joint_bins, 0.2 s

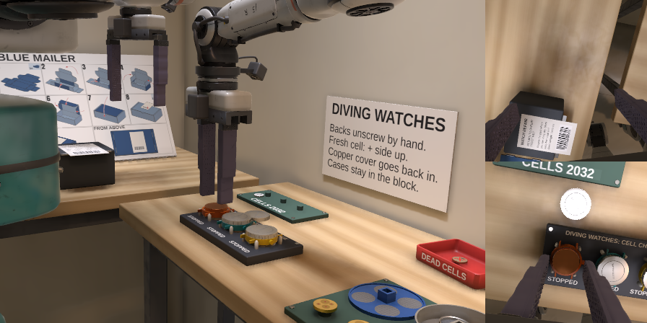R joints 94 26 -102 103 -88 80 -86, 426 -79 55, 0 0 -100, -31 -95 0, 46. L joints 101 40 -90 83 97 -98 44, 526 234 180, 0 0 -100, 0 -100 0, 128. Torso joints 347. Base. Camera -191 -619 277, 77 61 -20, 62 -78 3

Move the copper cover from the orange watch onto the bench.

125 127 126 126 125 126 127 92 128 128 128 128 128 128 128 255 128 128 128 128
